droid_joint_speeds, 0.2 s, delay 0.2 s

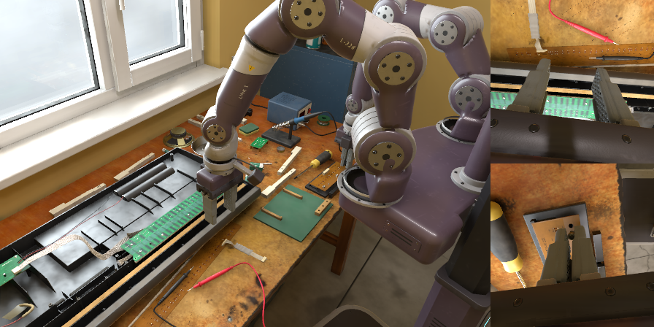R joints -2 39 39 100 0 2 -98, 367 -175 805, 0 0 -100, -98 -19 0, 8. L joints 43 7 44 105 0 24 -33, 285 400 948, 0 0 -100, -17 98 0, 50. Torso joints 751. Base. Camera -272 793 1553, 63 -52 -57, -62 -79 4

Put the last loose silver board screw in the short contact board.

[0.08, 0.04, -0.01, -0.02, 0.01, -0.01, -0.08, 0.93, 0.00, 0.00, 0.00, 0.00, 0.00, 0.00, 0.00, 0.46, 0.000, 0.000, 0.000, 0.00]
